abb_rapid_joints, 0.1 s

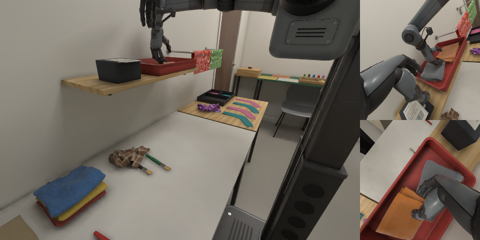R joints 97 25 -96 42 -74 87 128, 622 -63 1255, -4 -71 -70, 4 70 -71, 46, tips 17 15 123, 26 78 125, 6 78 125, -15 78 121. L joints 146 93 -148 119 -60 21 172, 519 153 1372, 20 -14 -97, -79 57 -24, 58, tips 17 -9 124, 27 -84 125, 6 -84 125, -16 -84 121. Torso joints 907. Base. Camera 85 688 1317, 46 -77 -43, -85 -52 2
T_ROB_R: MoveAbsJ [97.1,25.0,-95.7,42.1,-74.0,87.4,127.6], vmax, fine, tool0;
T_ROB_R: g_MoveTo 46.3;
T_ROB_R: Set_thumb [16.7,15.3,123.4];
T_ROB_R: Set_index [26.4,78.1,124.6];
T_ROB_R: Set_middle [5.6,78.2,124.5];
T_ROB_R: Set_ring [-15.4,78.4,121.1];
T_ROB_L: MoveAbsJ [145.9,93.2,-147.9,119.0,-60.2,21.4,172.1], vmax, fine, tool0;
T_ROB_L: g_MoveTo 58.1;
T_ROB_L: Set_thumb [16.9,-9.3,123.8];
T_ROB_L: Set_index [26.9,-83.9,124.7];
T_ROB_L: Set_middle [5.6,-83.9,124.7];
T_ROB_L: Set_ring [-15.9,-83.7,121.3];
Set_torso [906.8];
Set_base [0.0,0.0,0.0];

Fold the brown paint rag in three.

T_ROB_R: MoveAbsJ [97.3,24.9,-95.1,41.8,-73.4,87.3,127.6], vmax, fine, tool0;
T_ROB_R: Set_thumb [16.7,15.0,123.6];
T_ROB_R: Set_index [26.9,78.5,124.8];
T_ROB_R: Set_ring [-15.8,78.5,121.1];
T_ROB_L: MoveAbsJ [145.8,93.6,-147.8,119.1,-60.6,21.6,172.3], vmax, fine, tool0;
T_ROB_L: g_MoveTo 58.5;
T_ROB_L: Set_thumb [16.8,-9.4,123.8];
T_ROB_L: Set_index [27.0,-84.7,124.6];
T_ROB_L: Set_middle [5.6,-84.3,124.4];
T_ROB_L: Set_ring [-16.0,-83.9,121.3];
Set_base [0.1,0.0,0.0];
